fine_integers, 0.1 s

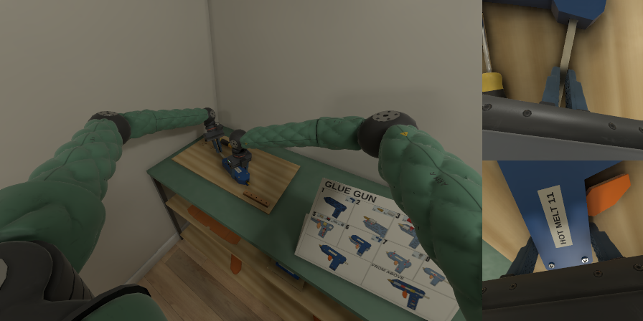R 758 266 831, 0 0 -100, 81 -59 0, 70. L 886 441 838, -29 -40 -87, -81 59 0, 10. Base. Head 20 40. Camera 147 36 1479, 71 26 -65, 34 -94 0
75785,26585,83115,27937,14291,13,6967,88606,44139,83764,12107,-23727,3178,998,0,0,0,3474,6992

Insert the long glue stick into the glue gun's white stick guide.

75796,26572,83113,27943,14295,-37,5500,87604,42651,83748,12090,-23699,3187,0,-3,1,0,3468,6993
